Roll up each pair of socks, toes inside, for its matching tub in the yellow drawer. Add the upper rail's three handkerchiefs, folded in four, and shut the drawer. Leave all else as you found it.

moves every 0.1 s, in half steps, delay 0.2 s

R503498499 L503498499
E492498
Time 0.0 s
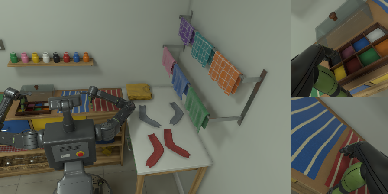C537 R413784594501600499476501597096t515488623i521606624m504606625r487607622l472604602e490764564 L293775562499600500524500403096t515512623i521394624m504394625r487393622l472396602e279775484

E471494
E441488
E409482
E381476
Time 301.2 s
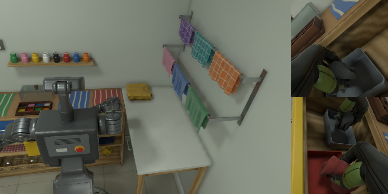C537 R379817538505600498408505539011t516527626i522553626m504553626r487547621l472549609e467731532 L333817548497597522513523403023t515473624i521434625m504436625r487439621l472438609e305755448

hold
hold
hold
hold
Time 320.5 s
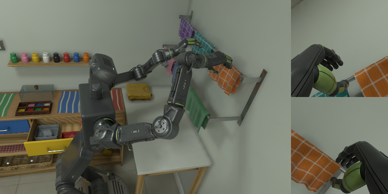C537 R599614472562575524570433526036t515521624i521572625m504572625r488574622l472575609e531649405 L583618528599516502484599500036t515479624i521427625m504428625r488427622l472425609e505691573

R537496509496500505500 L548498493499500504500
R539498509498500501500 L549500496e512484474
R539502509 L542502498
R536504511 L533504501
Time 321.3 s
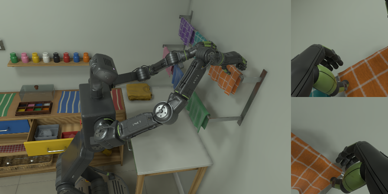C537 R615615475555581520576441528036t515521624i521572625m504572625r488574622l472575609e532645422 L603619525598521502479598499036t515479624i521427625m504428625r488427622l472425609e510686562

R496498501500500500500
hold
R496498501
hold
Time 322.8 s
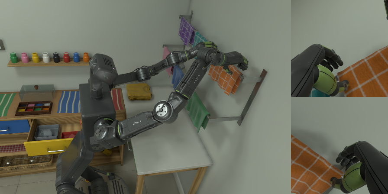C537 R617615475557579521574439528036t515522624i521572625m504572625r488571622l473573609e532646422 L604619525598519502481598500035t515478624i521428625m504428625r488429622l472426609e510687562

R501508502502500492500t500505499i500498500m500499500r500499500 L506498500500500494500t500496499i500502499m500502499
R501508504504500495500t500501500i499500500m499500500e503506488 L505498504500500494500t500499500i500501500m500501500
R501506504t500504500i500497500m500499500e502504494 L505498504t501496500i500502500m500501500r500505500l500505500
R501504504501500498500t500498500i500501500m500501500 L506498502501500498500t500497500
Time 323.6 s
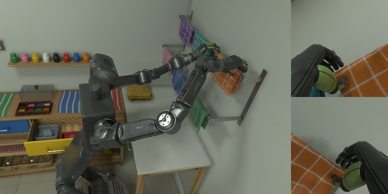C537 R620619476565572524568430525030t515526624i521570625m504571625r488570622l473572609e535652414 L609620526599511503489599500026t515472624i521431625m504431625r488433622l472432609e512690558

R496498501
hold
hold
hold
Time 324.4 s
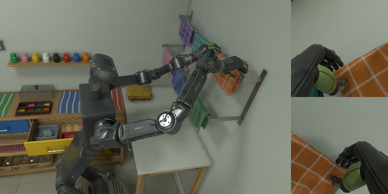C537 R621620476565572524568431525030t515524624i521569625m504570625r488569622l473572609e536652415 L610620526599511503489599500030t515475624i521430625m504431625r488430622l472429609e512690557

Rt500503500i500495500m500495500r500494500l500495500 Lt500497500i500504500m500505500r500506500l500505500
Rt500503500m500495500r500494500l500495500 Li500504500m500506499r500506500l500505500
Ri500494500m500495500r500494499l500495500 Lt500497500i500504500m500506499r500501499l500505500
Rt500503500i500493499m500494499r500493499l500495500 L498500501t500497500i500504500m500507499l500505500
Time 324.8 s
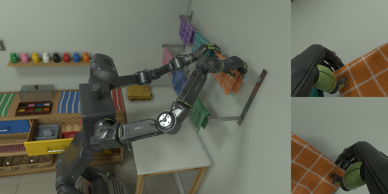C537 R621620476565572524567430524021t515529624i521566626m504564626r488562622l472565609e536652415 L609620526599510503490599500020t515471624i521436625m504435626r488438622l472436609e512690557

Rt500503500i500492499m500493499r500492499l500494500 Lt500497500i500505500m500504499l500505500
Rt500503500i500496499m501493499r500495499l500494500 Lt500497501i500506500m500502499l501505500
Rt500503500m501497499r500498498l500494500 Lt500497501i500507500l501505500
Rt500503500i500498499l500494500 Lt500495500i500505499l500505500
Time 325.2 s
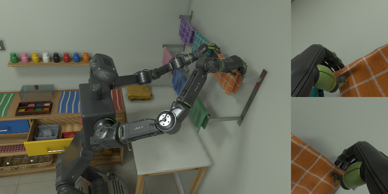C537 R620619476566571524567430525015t515532624i521563626m503562627r487559623l472558609e536652415 L609619526599510503490599500015t515468624i521438626m504437627r488438621l472442609e512690557

Rt500503500l500494500 Lt500493499i500503498l500505500
Rt500504500 Lt500492499l500505500
Rr501499500 Lt500494498i499508498m500503499l500498500
Rt500504500 Lt501489496i499510498
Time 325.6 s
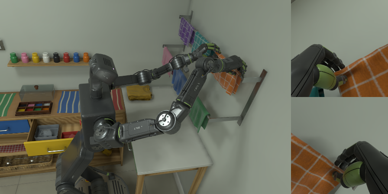C537 R620619476566571524567430524013t515536624i521563626m504563627r487559622l472550610e536652415 L609619525599510503490599500014t515467625i521438626m504437626r488438621l472447610e512690557

Rt500505500 Lm500504498
Rm500497499
Rt500506499
Rl500502500
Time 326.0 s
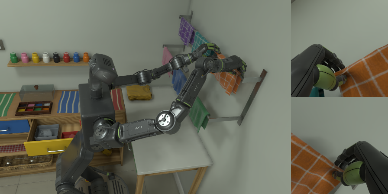C537 R620619476566571524567430524011t515537625i521564626m504563627r488560622l472549610e536652415 L609619525599510502490599500013t515466625i521439627m504437626r488438621l472445609e512690557

Rt500508498i500494499m500495498r500498499l500508500
Rt501512496i500492498m500494498r500497499
Rt501514495i500491497m500493497
Rt500511497i500493498m500494498r500498499l500501500
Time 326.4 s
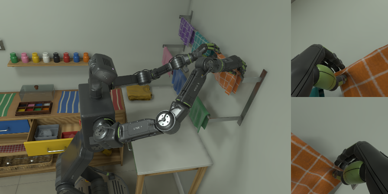C537 R620619476566571524567430524011t515538625i521563626m504563627r488559622l472554609e536652415 L609619525599510502490599500012t515466625i521440627m504437625r488438621l472445609e512690557

hold
Lt501491498m500503499
hold
hold
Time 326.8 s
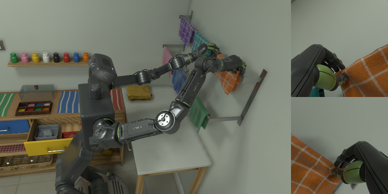C537 R619618476566571524567430524004t516542624i521560625m503562626r487558621l472556609e535652415 L608619525599510502490599500011t515465624i521440626m504438625r488438621l472445609e512690557

hold
hold
hold
hold
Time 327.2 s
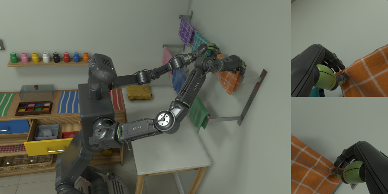C537 R619618476566571524567430524004t516542624i521560625m503561626r487557621l472556609e536652415 L608619525599510502490599500011t515465625i521440626m504438625r488438621l472445609e512690557

hold
hold
hold
hold
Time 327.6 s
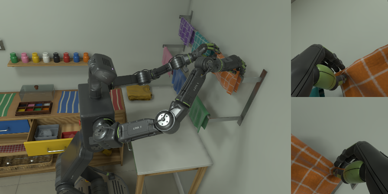C537 R619618476566571524567430524004t516542624i521560625m503561626r487557621l472556609e536652415 L608619525599510502490599500011t515465625i521440626m504438625r488438621l472445609e512690557

hold
hold
R506508502 L505502504
R504506501 L503502505
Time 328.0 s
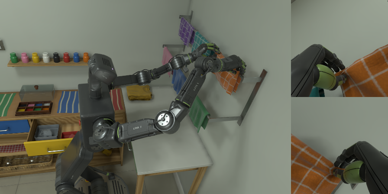C537 R619618476566571524567430524004t516542624i521560625m503561626r487557621l472556609e536652415 L608619525599510502490599500011t515465625i521440626m504438625r488438621l472445609e512690557

R504504501 L501502504
R502504501t500507497 L499502504
R500502500t500509496i499495498m501495498 L499502504
Rt500510496 L497502503
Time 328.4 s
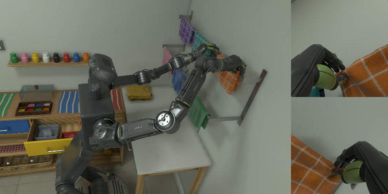C537 R619618476565572524567430525004t516542625i522560625m504561626r487557621l472556609e535652415 L608619525599510502490599500010t515464625i521441626m504438625r488438621l472445609e512690558

R498500501t500508497i499495498 L497502503
Rt501509497i500494499 L497500503
R496498501t501510496i500493498m500495498 L497500503t501494498i500506498
Rt501511496 L495500503t501493498m500502500
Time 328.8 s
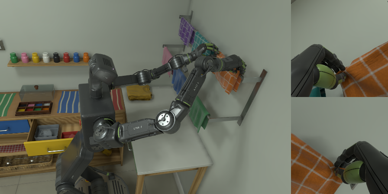C537 R619618476565572524567430524000t516545623i521560625m504560625r487557621l472556609e535652415 L607619525599510502490599500004t515461624i521443626m504440625r488438621l472445609e512691558

R494496498t501511495i499492497m500495498r500499500 L493500502t501492498i500507498
Rt501513495i499491497 L493500502t501492497m500502499r500501500l500501500
R492494500t501514494m500495498 L491498502t501491497i499508498m500503499
R490492499t502515494i500490497m500495498r500499500 L491496502t501490496i499508497
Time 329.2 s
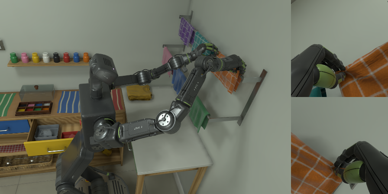C537 R619618476565572524568431525000t516546623i521560625m504559625r487557621l472556609e535651414 L607619525599511503489599500001t515459623i521445625m504440625r488438621l472445609e512691559

R490490499t502516493i500489496m500494498 L489496501t501494498i499506498m500502500
R490490499t502517492r500499500 L485496500l500501500
R488490499i499488496r500499500 L483496501
R486488498r500499500 L483496501i500507498
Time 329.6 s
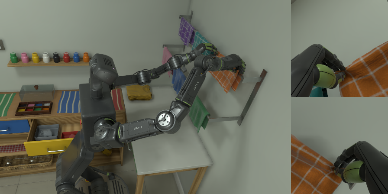C537 R618617475565572524568431525000t516546623i521560625m504559625r488556621l472556609e535651414 L606619525599511503489599500000t515458623i521445626m504442625r488439621l472446609e511691560

Rr500499500
Rr500499500l501499500 L494496500
Rr500499500
Rr500499500
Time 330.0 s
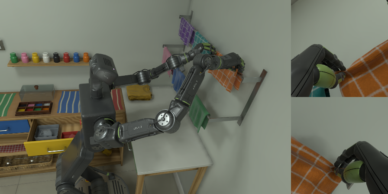C537 R616615475565572524568431525000t516546623i521560625m504559625r488555621l472556609e534650414 L603619525599511503489599500000t515458623i522445626m504442625r488439621l472447609e511692561

Rr500499500
Rr500499500
Rr500498500 L494496500
hold
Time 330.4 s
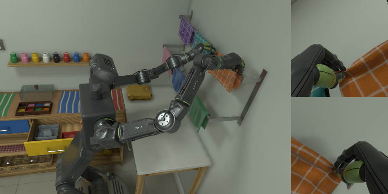C537 R617615475565572524568431525000t516546623i521560625m504559625r488554621l473555609e534650414 L604619525599511503489599500000t515458623i522445626m504442625r488439621l472447609e511692561

hold
hold
hold
hold
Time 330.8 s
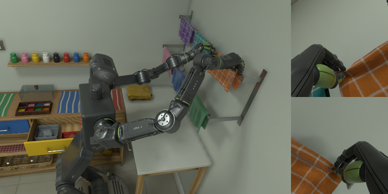C537 R616615475565572524568431525000t516546623i521560625m504559625r488552621l473555609e534650414 L603619525599511503489599500000t515458623i522445626m504442625r488439621l472447609e511691561

hold
hold
hold
hold
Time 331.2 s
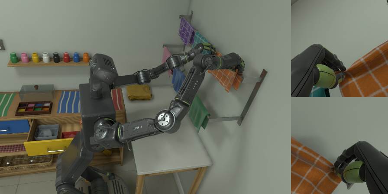C537 R617615475565572524568431525000t516546623i521560625m504559625r488552621l473555609e534650414 L603619525599511503489599500000t515458623i522445626m504442625r488439621l472447609e511691561

hold
hold
hold
R480492498 L484486499500500506500
R462486493501500498500 L470474497499500512500
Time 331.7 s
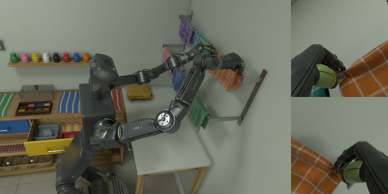C537 R617615475565572524568431525000t516546623i521560626m504559625r488552621l473555609e534650414 L603619525599511503489599500000t515458623i522445626m504442625r488439621l472447609e511691561

R441480489501500496500 L450464493499500518500t501492497i499507497m500502499
R427480487502500494500 L438462490498500527500t501493498e485434516
R421484485 L433466488500500529500t501492497e480432517
R421490485 L431476488500502529500t502490497i499508497r500501500
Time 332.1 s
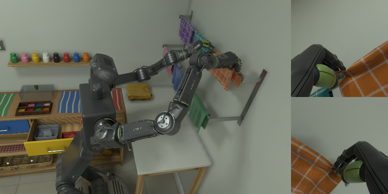C537 R610613474566571525567430524000t516546623i521560626m504559625r488552621l473555609e533650409 L598615524598519502481598499000t515458623i522445626m504442625r488439621l472447609e510685563

R422498487498500499500e484496464 L428490489500502529500t501493498i499507498
R424504490 L428498491500500529500t501491497i499509497
R426510490 L426506490498500529500t502488495i499510496m501503499r500501500l500501500
R426516490 L426510490498500527500t502486495i499511496
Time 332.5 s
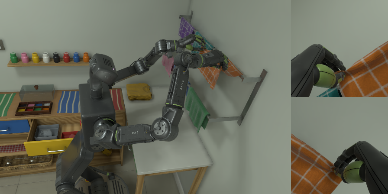C537 R593611470568569525565428524000t516546623i521560626m504559625r488552621l473555609e530650401 L583612521592540502460592499000t515458623i521444626m504442625r488440621l472447609e506672566

R429524493 L431520494500500527500t502484493i499512495m500504498r500501500
R435536500499500502500 L438530498500500529500t503482492i499514494r500502500
R451550504499500504500e495512475 L453546505498500527500
R466562509498500508500 L466560509500500521500i498514495
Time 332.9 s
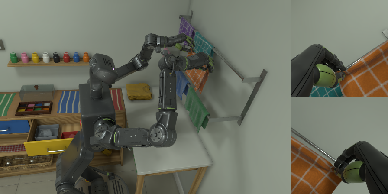C537 R578615468568569524565428524000t516546623i521560626m504559625r488552621l473555609e527651393 L567615519582558501442582499000t515457623i522444626m504443624r488441621l473448609e503666567

R476570510497500510500 L474570509499500516500r500502499
R480572511497500510500 L479572508500500515500
R481572509498498508500 L483570509500500513500e497538524
R481572509496498507500 L483570509499500512500e495538525
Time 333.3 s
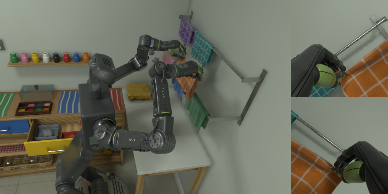C537 R569629469565572524568431525000t516546623i521560626m504559625r488552621l473555609e527654389 L559629520571570501430571499000t515457623i522444626m504444624r488443621l473448609e503670570

R485572510495500509500 L485572510499500510500t502489496i499511496m501502500r500499501
R488570511497500510500 L488572511501500511500t501495498i499508497m501500500
R492572512498500508500e506520493 L492574512501500511500m500501500
R496572513496500507500e506518495 L494572513499500510500t501494498
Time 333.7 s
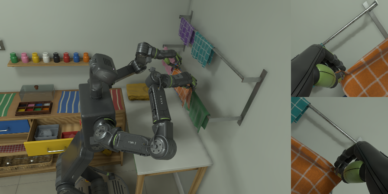C537 R566645471561576522572435527000t516546623i521560626m504559625r488552621l473555609e529660386 L556645522565576501424565498000t515457623i522444626m504443624r488443621l473448609e502678575

R495572515496500507500 L494572513500500508500
R495574515498500508500 L494572515500500508500
R495572515498500508500 L495572515500500508500
R496572513498500508500 L497574516500500508500
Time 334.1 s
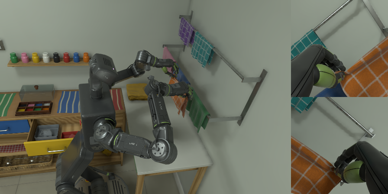C537 R565662474556580520575440528000t516546623i521560626m504559625r488552621l473555609e530664385 L555662525560580501420560498000t514457623i521444626m504443625r488443621l473448609e500689580

R495572515498500508500 L498574514500500508500
R497572516496500507500e514522510 L498572514500500508500
R500572515496500507500e512520510 L497572516500500508500
R500572515498500508500 L497572516500500508500
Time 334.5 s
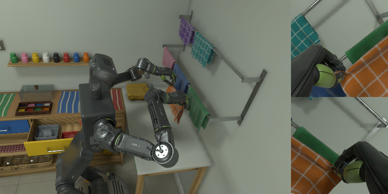C537 R565678477552584519578445529000t516546623i521560626m504559625r488552621l473555609e534670387 L555678528555584501416555498000t514457623i521444626m504443625r488443621l473448609e496701584

R499572516498500508500 L498574514500500506500
R499574516498500506500 L500574515500500506500e463542520
R500572515498500506500 L499572516500500506500
R500572515496500505500 L499572516500500506500
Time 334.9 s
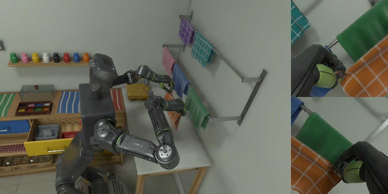C537 R565695480547587517581450530000t516546623i521560626m504559625r488552621l473555609e537676389 L555695531550587501413550498000t514457623i521444626m504443625r488443621l473448609e489712588

R500572515496500505500e513530519 L499574516501500504500
R500572515498500506500e511530518 L500574515501500504500
R501572517498500506500e512534516 L501572517501500504500
R504572516499500504500e511540520 L503572518500500506500
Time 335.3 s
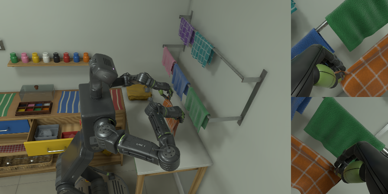C537 R565712483543589515583454531000t516546623i521560626m504559625r488552621l473555609e540683393 L555712535546589501411546498000t514457623i521444626m504443625r488443621l473448609e481720592

R506572516499500504500e510542522 L506574516
R509570517499500504500e509538519 L508570517499500504500e474514503
R513572519499500504500e506538521 L509574519501500504500e468526503
R513570519499500504500e506538521 L513570520501500504500e471528498
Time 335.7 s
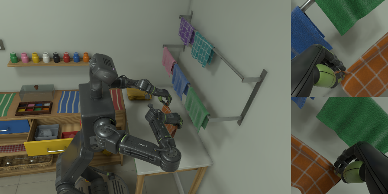C537 R566728487540591514585458531000t516546623i521560626m504559625r488552621l473555609e542691397 L556728538542591501409542498000t514457623i521444626m504443625r488443621l473448609e472727594

R515568519e504536520 L515568519e474522496
R518570518499500502500e504538522 L517570520499500502500e478520498
R516562517499500504500e503534520 L515564519499500502500
R514554515e502526521 L514554517
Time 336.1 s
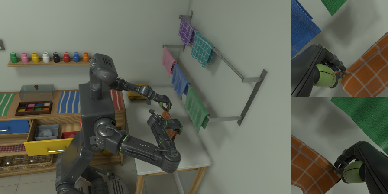C537 R569744491537592513586461532000t516546623i521560626m504559625r488552621l473555609e544699402 L559744543539592501408539498000t514457623i521444626m504443625r488443621l473448609e466732594

R511542512 L511542514501500502500
R508528509 L508530509
R503514503 L501514502
L498502499
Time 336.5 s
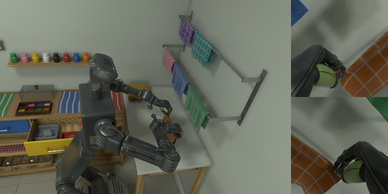C537 R573756495535593513587462532000t516546623i521560626m504559625r488552621l473555609e544705406 L563756547538593501407538498000t514457623i521444626m504443625r488443621l473448609e463736593

hold
hold
hold
hold
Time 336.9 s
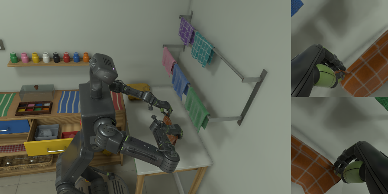C537 R574759496535593513587462532000t516546623i521560626m504559625r488552621l473555609e544707407 L563759547537593501407537499000t514457623i521444626m504443625r488443621l473448609e462736593

R501498496 L502496499
hold
R499498496 L499498498
hold
